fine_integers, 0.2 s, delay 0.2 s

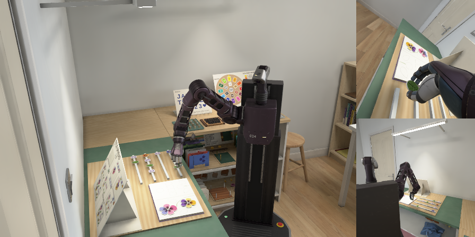R 327 -407 891, 2 -2 -100, 99 10 1, 22, tips 12 22 104, 20 57 105, 5 56 105, -8 34 52, -18 33 47. Base. Camera 1830 17 1819, -89 -25 -39, -26 97 -3
32735,-40718,89084,20893,23119,-65,2213,1242,2155,10440,2024,5662,10493,513,5594,10515,-815,3366,5232,-1788,3331,4745,0,0,0

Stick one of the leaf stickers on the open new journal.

44031,-37935,89265,16342,26027,-253,756,1257,2508,10375,2000,5496,10453,511,5423,10469,-821,3374,5213,-1716,3358,4804,-5,8,-2
